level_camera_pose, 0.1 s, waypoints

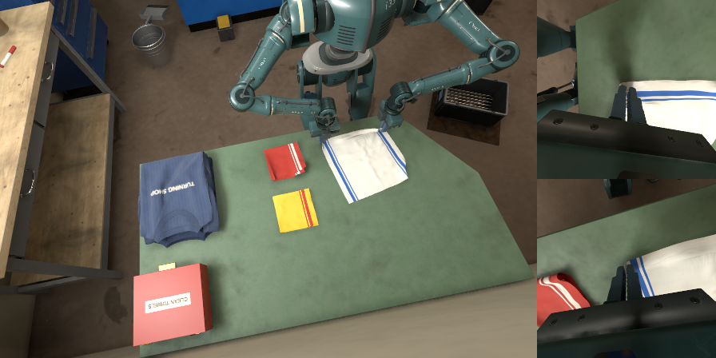R 145 1023 593, 2 100 -5, 99 -1 16, 5. L 405 1020 641, 1 100 -5, 16 -5 -99, 5. Base. Camera 1843, -7 92 38, 100 8 0
R536756398502600495599499516005 L601755410501600495516495401005 B500500500

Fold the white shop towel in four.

R536756398502600494599499516009 L601755411501600496516496401012 B500501500
